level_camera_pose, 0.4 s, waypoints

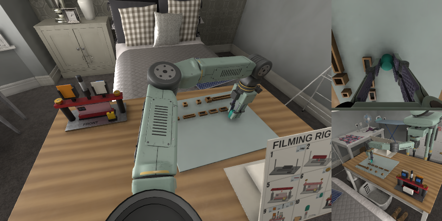R 333 491 466, 0 100 0, 23 0 -97, 30. Base. Head -12 46. Camera 531, 0 72 70, 100 0 0
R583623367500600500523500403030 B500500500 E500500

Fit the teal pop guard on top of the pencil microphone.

R553603367500600500523500403021
